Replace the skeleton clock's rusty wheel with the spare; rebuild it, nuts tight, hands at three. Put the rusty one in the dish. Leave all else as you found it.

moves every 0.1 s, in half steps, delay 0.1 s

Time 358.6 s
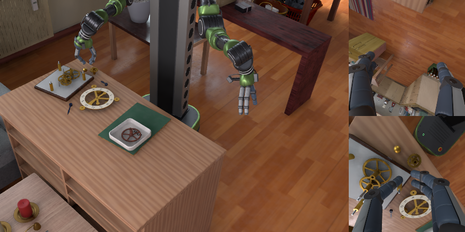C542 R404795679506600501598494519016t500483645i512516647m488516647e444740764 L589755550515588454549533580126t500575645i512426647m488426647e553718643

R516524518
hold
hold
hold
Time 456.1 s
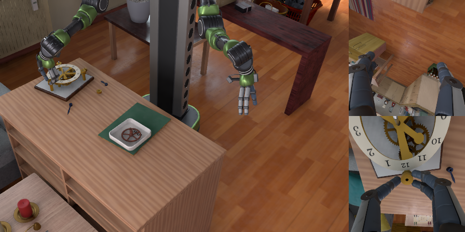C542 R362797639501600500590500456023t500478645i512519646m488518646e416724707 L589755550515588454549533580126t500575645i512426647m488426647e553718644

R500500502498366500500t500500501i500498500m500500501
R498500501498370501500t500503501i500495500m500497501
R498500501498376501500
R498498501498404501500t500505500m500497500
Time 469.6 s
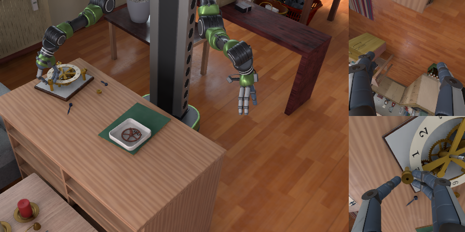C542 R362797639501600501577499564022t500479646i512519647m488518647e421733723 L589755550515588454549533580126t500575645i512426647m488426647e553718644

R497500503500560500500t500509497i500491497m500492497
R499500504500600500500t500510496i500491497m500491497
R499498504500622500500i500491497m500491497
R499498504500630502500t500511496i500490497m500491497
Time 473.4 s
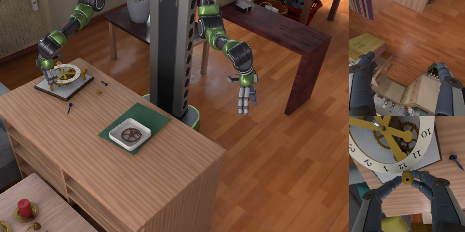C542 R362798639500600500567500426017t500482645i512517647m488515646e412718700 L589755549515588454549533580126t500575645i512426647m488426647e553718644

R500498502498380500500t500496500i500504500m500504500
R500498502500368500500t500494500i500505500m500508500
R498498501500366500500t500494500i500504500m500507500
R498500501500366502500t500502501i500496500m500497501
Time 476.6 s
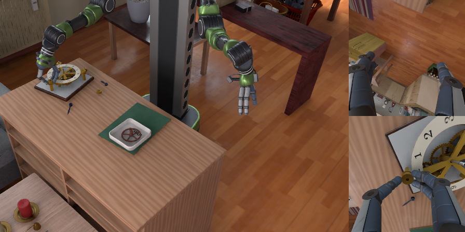C542 R362798639500600500570500571018t500482645i512518647m488516646e421733724 L589755550515588454549533580126t500575645i512426647m488426647e553718644

Rt500509497i500490497
hold
R498498501500516500500
R500498502500554500500
R499498504500592500500m500492497
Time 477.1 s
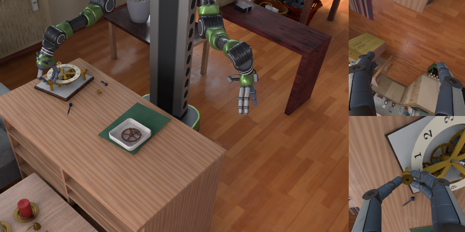C542 R362798639500600500572500569015t500483644i512516646m488515646e421733724 L589755550515588454549533580126t500575645i512426647m488426647e553718644

R499498504500618502500
R499498504500630502500t500510497m500492497
R499498504500634502500t500511496i500490496
R499498504500634502500t500513495i500489496m500490497
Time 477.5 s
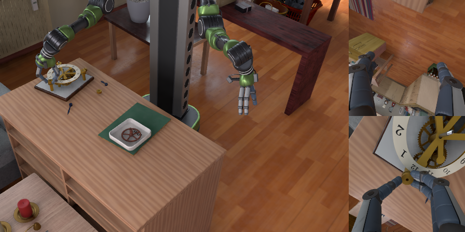C542 R362798639501600500599499512015t500482644i512516646m488514646e420730717 L589755550515588454549533580126t500575645i512426647m488426647e553718644

R499498504502634500500t500514494i500488495m500489496
R501496504502622500500t500510496i500492497m500493497
R501496504502582500500t500503499i500498499m500498499
R499498504500528500500t500499500i500501500m500501500
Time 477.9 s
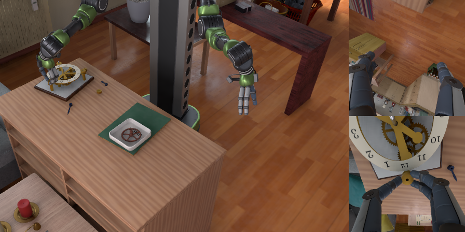C542 R362798639500600500577500436015t500482644i512515646m488514646e414720703 L589755550515588454549533580126t500575645i512426647m488426647e553718644

R499498504500458500500t500498500i500502500m500502500
R500498502498406500500t500497500i500503500m500504500
R500498502500376500500t500495500i500505500m500506500
R500498502500368500500t500494500i500505500m500508500
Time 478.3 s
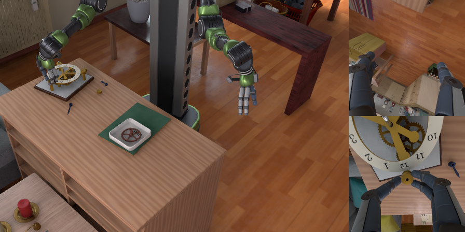C542 R362798639501600500583500444020t500480644i512518646m488516646e415722705 L589755550515588454549533580126t500575645i512426647m488426647e553718644

R498500501500368500500t500495501i500504500
R500500502500368500500t500502501i500496500m500496500
R500500502498372501500t500507501m500496501
R498498501498380501500t500504500
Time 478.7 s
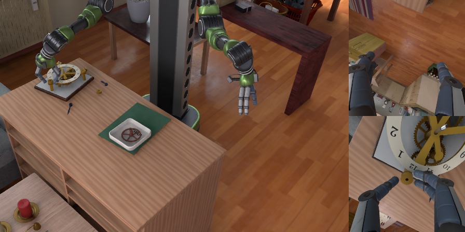C542 R362798639501600501597498522030t500475645i512522646m488522646e420731718 L589755550515588454549533580126t500575645i512426647m488426647e553718644

R498498501498416501500t500505500i500497500m500496500
R496496501498464501500t500504499i500497499m500496499
R497498503498524500500t500510496i500491497m500492497
R499500504500574500500t500513494i500488496m500490496
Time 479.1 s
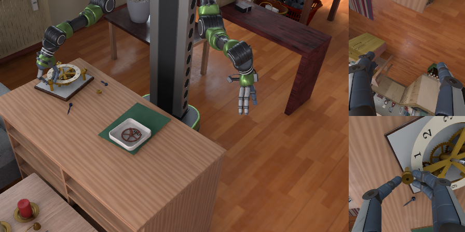C542 R362798639500600501572500570021t500481645i512519647m488518647e421733724 L589755550515588454549533580126t500575645i512426647m488426647e553718644

R499500504500606500500t500509496i500491497m500493497
R499498504500624502500t500509497i500491497m500493498
R499496504500632502500t500511496i500490497m500492498
R499496504501634502500t500513495i500489496m500491497
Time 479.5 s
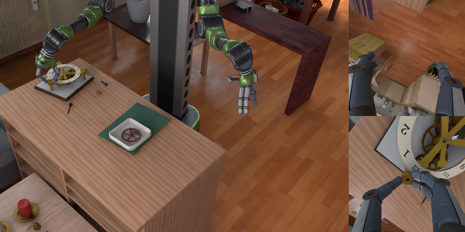C542 R362798639501600500597499522016t500483644i512517646m488515645e420731718 L589755550515588454549533580126t500575645i512426647m488426647e553718644

R501498504502634500500t500515494i500488496m500490496
R501498504502634500500t500514495
R501496504502604500500t500507498i500495499m500496499
R501496504502558500500t500499500i500501500m500501500
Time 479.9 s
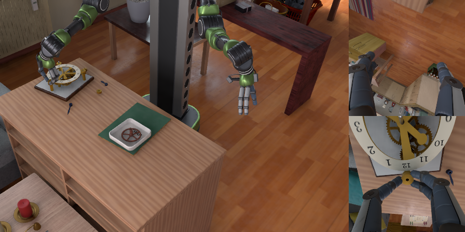C542 R362798639500600499582499443015t500483644i512516646m488514645e415722705 L589755550515588454549533580126t500575645i512426647m488426647e553718644

R501498504502492500500t500498500i500502500m500502500
R500498502500430498500t500497500i500503500m500503500
R500498502500390498500t500497500i500504500m500504500
R500498502500372500500t500497500m500504500
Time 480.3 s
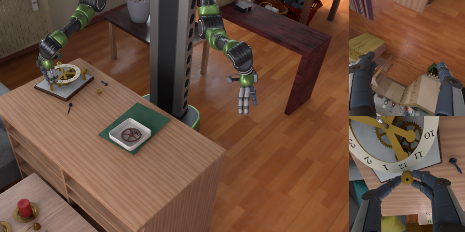C542 R362798639500600500577500437020t500480645i512518646m488516646e414721703 L589755550515588455549533580126t500575645i512426647m488426647e553718644

R500498502500368500500
R500500502498366500500t500499501i500499500m500501501
R500500502498368501500t500503501i500495500m500497501
R499500504498374501500
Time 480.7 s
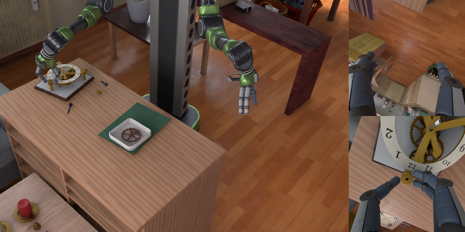C542 R362798639501600501599499512026t500477645i512521646m488520646e420730716 L589755550515588454549533580126t500575645i512426647m488426647e553718644

R498498501498398501500t500505500
R498498501498440501500t500503499m500497499
R498498501t500509497i500493498m500493498
Rt500509496i500491497m500493497
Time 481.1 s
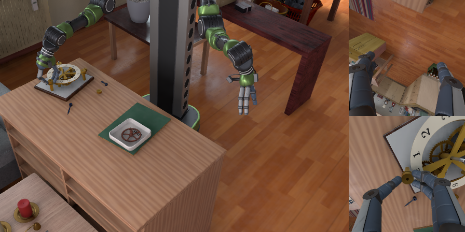C542 R362798639500600500572500569019t500481645i512519647m488517647e421733724 L589755550515588454549533580126t500575645i512426647m488426647e553718644

Ri500491497
Rt500508497i500491497m500493498
Rt500509497i500490497m500492498
hold
R499498504500518500500m500492497
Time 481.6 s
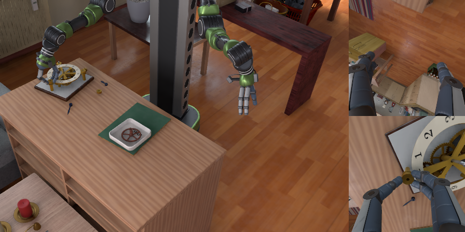C542 R362798639500600500571500571016t500483644i512518647m488515646e421733724 L589755550515588454549533580126t500575645i512426647m488426647e553718644

R499498504500554500500
R499498504500592500500
R499498504500616500500t500508497i500492497m500494498
R499498504500628502500
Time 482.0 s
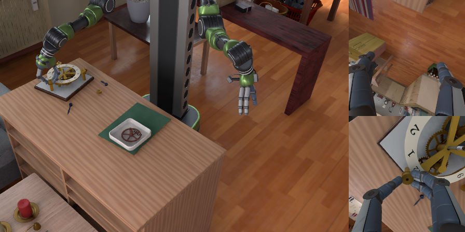C542 R362798639501600500591499541015t500483645i512516646m488514646e421733722 L589755550515588454549533580126t500575645i512426647m488426647e553718644

R499498504500632502500t500510497i500491497m500493498
R499498506500634502500t500509497i500492497m500494498
R501498504500634500500
R501498504502622500500t500507497i500494498m500495498
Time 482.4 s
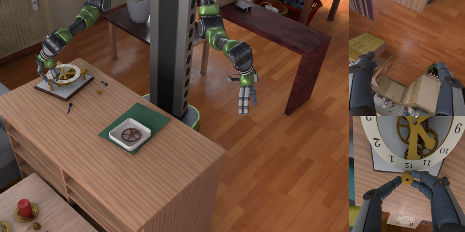C542 R362798639500600499592499461015t500482645i512516646m488514646e418726710 L589755550515588454549533580126t500575645i512426647m488426647e553718644

R501496504502582500500t500502500i500498500m500499500
R501496504502528500500t500499500i500501500m500501500
R501498504500460500500t500498500i500502500m500502500
R500498502499406498500t500497500i500503500m500503500
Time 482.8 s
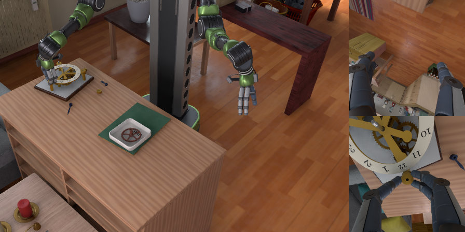C542 R362798639500600500566500425018t500481645i512517647m488515646e412718700 L589755549515588454549533580126t500575645i512426647m488426647e553718644

R500500502500376498500t500496500i500505500m500506500
R498498501500368500500t500495500i500505500m500508500
R498498501500368502500t500495500
R498498501498368501500t500504501i500495500m500496501
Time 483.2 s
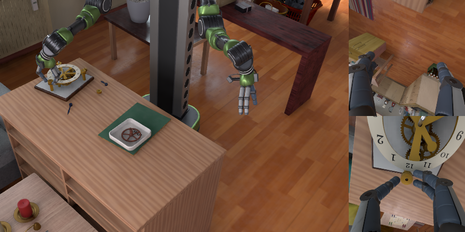C542 R362798639501600501600499491029t500476645i512522647m488522646e418727711 L589755550515588454549533580126t500575645i512426647m488426647e553718644

R500500502498370501500t500504501i500495500m500496501
R498500501498380501500t500505500i500495500m500495500
R498498501498416501500
R498496501498464501500t500507497i500495498m500494498
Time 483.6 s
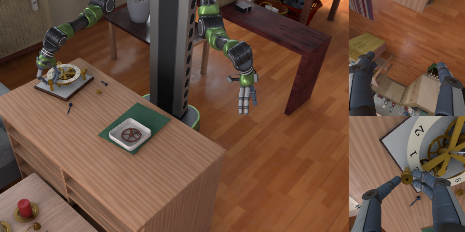C542 R362798639500600501577499564022t500479646i512519647m488518647e421733722 L589755550515588454549533580126t500575645i512426647m488426647e553718644

R497498503498524500500t500513495i500489496m500490497
R499500504500574498500t500516493i500485494m500487495
R499498504500608500500t500510497i500491497m500493498
R499498504500624502500
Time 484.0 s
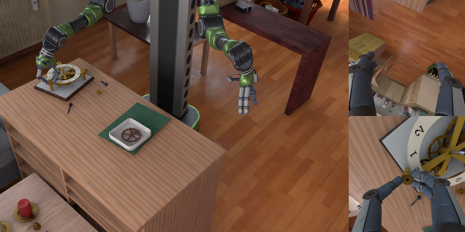C542 R362798639501600500587499549015t500483644i512516646m488515646e421733723 L589755550515588454549533580126t500575645i512426647m488426647e553718644

R499498504500630502500t500511496i500491497m500493497
R499498504500634502500t500513495i500489497m500491497
R501498504502634500500t500515494i500488496m500490496
R501498504502634500500t500514494
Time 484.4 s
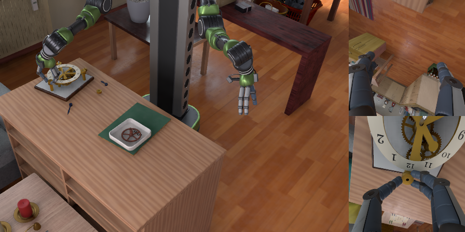C542 R362798639500600499596499471015t500483644i512516646m488515646e418728712 L589755550515588454549533580126t500575645i512426647m488426647e553718644

R501496504502604500500t500507497i500495498m500495498
R501496504502558500500t500499500i500501500m500501500
R501498504502492499500t500498500i500502500m500502500
R500498502500432498500t500497500i500503500m500503500
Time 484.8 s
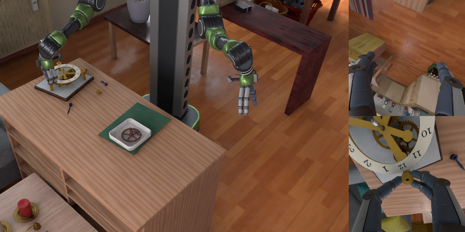C542 R362798639499600500566500425018t500482644i512518646m488515646e413718701 L589755549515588454549533580126t500575645i512426647m488426647e553718644

R500498502500390498500t500497500i500504500m500504500
R500498502500372500500t500497500i500504500m500504500
R500498502500366500500t500497500
R500500502500366500500t500498501i500499500m500501501
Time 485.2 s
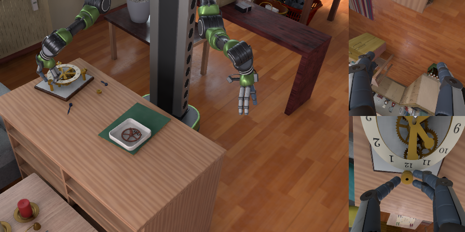C542 R362798639501600500598499481025t500478644i512522646m488519646e417726710 L589755550515588454549533580126t500575645i512426647m488426647e553718644

R500500502498370501500t500502501i500495500m500497501
R500500502498374501500t500503501
R498498501498396501500t500504500i500496500m500496500
R497498503498438501500i500499500m500499500
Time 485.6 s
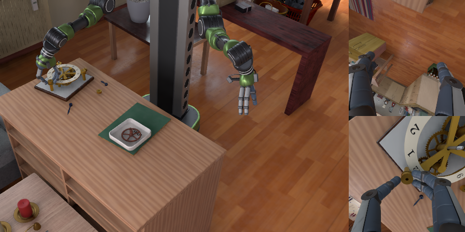C542 R362798639501600501587499550023t500478645i512518647m488518647e421732722 L589755550515588454549533580126t500575645i512426647m488426647e553718644

R497498503t500503499i500496499m500497499
Rt500508497i500492497m500493498
Rt500513495i500488496m500490496
hold
Rt500512495i500488496m500489496
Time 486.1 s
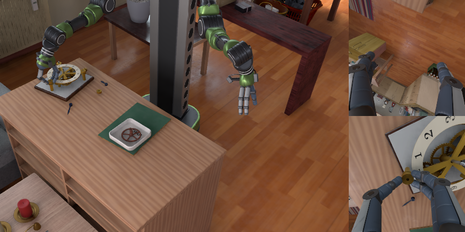C542 R362798639500600500570500571016t500483644i512517646m488515646e421733724 L589755550515588454549533580126t500575645i512426647m488426647e553718644

Ri500488496
R500498502500518500500t500512495
R499498504500556500500i500488496m500489496
R499498504500592500500t500513495i500487496
R499498504500616500500m500489496
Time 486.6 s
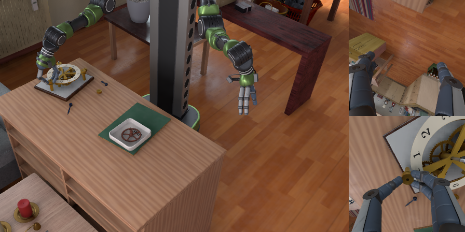C542 R362798639500600500575500567015t500483644i512516646m488514646e421733723 L589755550515588454549533580126t500575645i512426647m488426647e553718644

R499498504500628502500
R499498504500634502500
R499498504500634502500
R501498504500634500500
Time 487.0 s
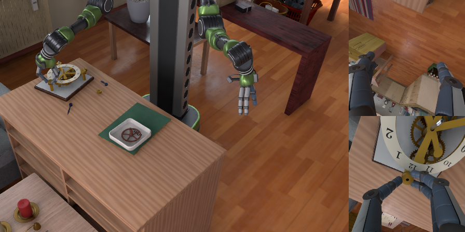C542 R362798639501600500600499502015t500483644i512516646m488514646e419729714 L589755550515588454549533580126t500575645i512426647m488426647e553718644

R501496504502622500500t500510496i500492497m500492497
R501496504502582500500t500503499i500498499m500498499
R501498504502528500500t500499500i500501500m500501500
R501498502500458500500t500498500i500502500m500502500
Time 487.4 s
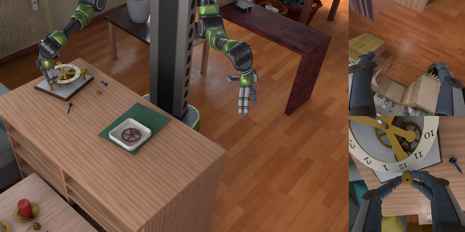C542 R362798639500600500568500427016t500482644i512516647m488514646e413718701 L589755550515588454549533580126t500575645i512426647m488426647e553718644

R500498502498406500500t500497500i500503500m500503500
R500498502500376500500t500496500i500505500m500506500
R498498501500368500500t500495500i500506500m500508500
R498500501500368500500t500494501
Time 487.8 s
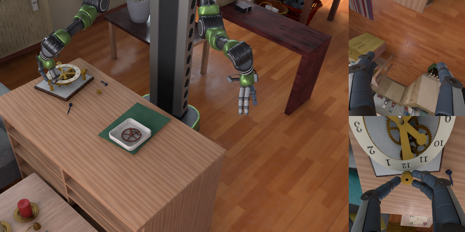C542 R362798639501600500592499462023t500478645i512520647m488518646e417725708 L589755550515588454549533580126t500575645i512426647m488426647e553718644

R498500501498368500500t500502501i500495500m500497501
R500500502498372501500t500503501i500495500m500497501
R500498502498380501500t500504500i500495500m500496500
R498498501498418501500t500505500i500497500m500496500
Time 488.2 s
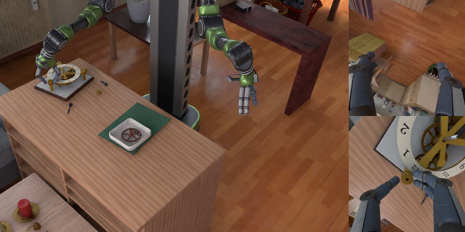C542 R362798639501600501591499541026t500477646i512519647m488520647e421732720 L589755550515588454549533580126t500575645i512426647m488426647e553718644

R497498503498464501500t500502500i500499500m500498500
R497498503500524500500t500506498i500494498m500495499
R499500504500572500500t500510496i500489496m500492497
R498498501500606500500t500512495i500489496m500491496
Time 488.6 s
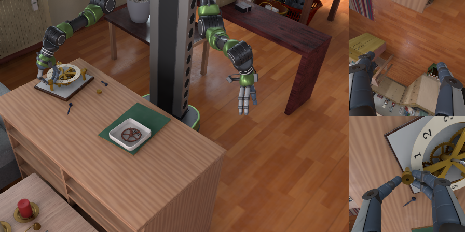C542 R362798639500600500575500567019t500481645i512518647m488517647e421733724 L589755550515588454549533580126t500575645i512426647m488426647e553718644

R499498504500624502500t500509496i500492497m500494497
R499496504500632502500t500510496i500491497m500494498
R499496504500634502500t500511496i500490497m500493498
R499496504502634500500t500513495i500489496m500492497
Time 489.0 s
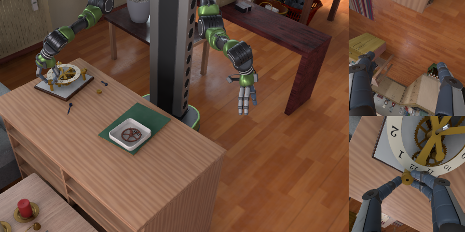C542 R362798639501600500600499502016t500482644i512516646m488515645e420730716 L589755550515588454549533580126t500575645i512426647m488426647e553718644

R501496504502634500500
R501496504502604500500t500506498i500495499m500496499
R501496504502558500500t500499500i500501500m500501500
R499496504502492500500t500498500i500502500m500502500
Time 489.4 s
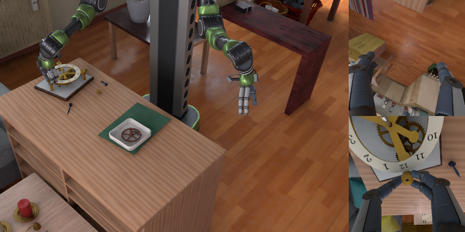C542 R362798639500600499572499431016t500482644i512516646m488515645e413720702 L589755550515588454549533580126t500575645i512426647m488426647e553718644

R500498502500432498500t500497500i500503500m500503500
R500498502500390498500t500497500i500503500m500504500
R500498502500372500500t500497500
R499498504500366502500
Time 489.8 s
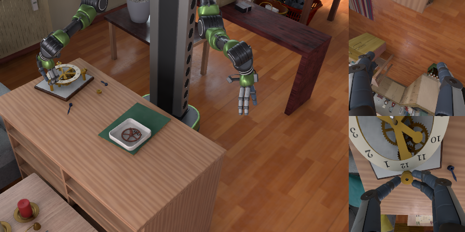C542 R362798639501600500583499444021t500479644i512519646m488517646e416723706 L589755550515588454549533580126t500575645i512426647m488426647e553718644

R500500502500366502500t500498501i500499500m500501501
R500500502498370500500t500503501i500496500m500497501
R500498502498374500500t500503501
R498498501498396501500t500504500
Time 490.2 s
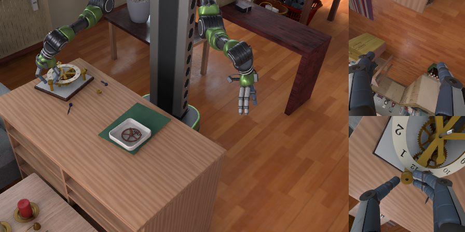C542 R362798639501600501595499532025t500477645i512519646m488519646e421731719 L589755550515588454549533580126t500575645i512426647m488426647e553718644

R498498501498438501500t500501500i500499500m500499500
Rt500505498i500495498m500496498
Rt500511496i500489497m500491497
Rt500513495i500488496m500490496
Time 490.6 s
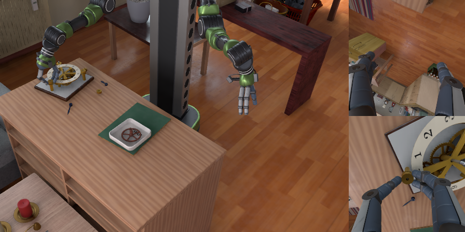C542 R362798639500600500570500571019t500481645i512519647m488516646e421733724 L589755550515588454549533580126t500575645i512426647m488426647e553718644

Rt500508497i500490497m500493498
Rt500509497i500489497m500493498
hold
R497498503500518500500
R497498503500556500500
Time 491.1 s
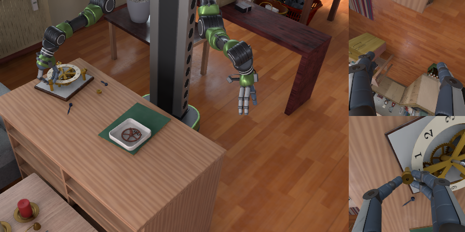C542 R362798639500600500571500571016t500483644i512517647m488514646e421733724 L589755550515588454549533580126t500575645i512426647m488426647e553718644

R499498504500592500500
R499498504500616502500
R499498504500628502500
R499498506500634502500t500509497i500491497m500494498
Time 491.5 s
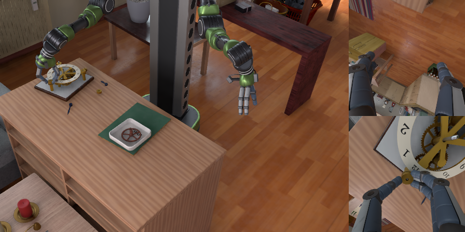C542 R362798639501600500597499523016t500482644i512517647m488514646e421732720 L589755550515588454549533580126t500575645i512426647m488426647e553718644

R499498506500634502500
R501498504502634500500
R501498506502622500500t500507498i500493498m500495499
R501498506502582500500t500502499i500498499m500499499
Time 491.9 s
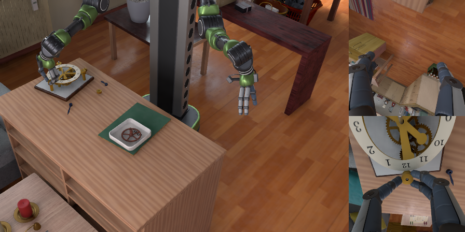C542 R362798639500600499588499452016t500482645i512517647m488514646e416724707 L589755550515588454549533580126t500575645i512426647m488426647e553718644

R501498504502528500500t500499500i500501500m500501500
R501500504500460500500t500498500i500502500m500502500
R500500502500406500500t500497500i500503500m500503500
R500500502498376500500t500496500i500505500m500506500
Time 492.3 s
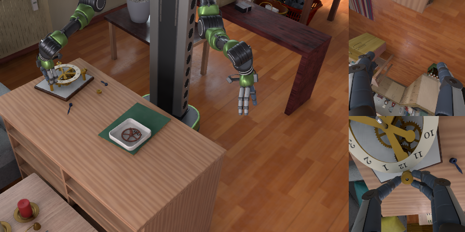C542 R362798639500600500577500436020t500480645i512519647m488516646e413719702 L589755549515588455549533580126t500575645i512426647m488426647e553718644

R500498502500368500500t500494500i500505500m500508500
R500498502500366500500m500507501
R498498501500366502500t500503501i500494500m500497501
R496498499498372501500t500503501i500494500m500496501
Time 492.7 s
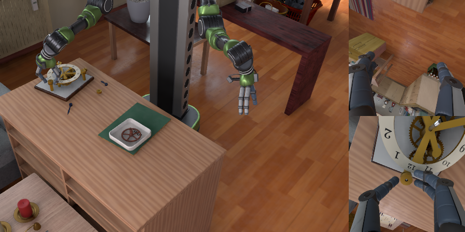C542 R363798639501600501599499512031t500475645i512523647m488523647e420729715 L589755550515588454549533580126t500575645i512426647m488426647e553718644

R496498501496380501500t500504501i500494500m500495500
R498498500496416501500t500505500m500496500
R498498501498460501500t500504499i500497499m500496499
R498498501498520500500t500509496i500492497m500493497
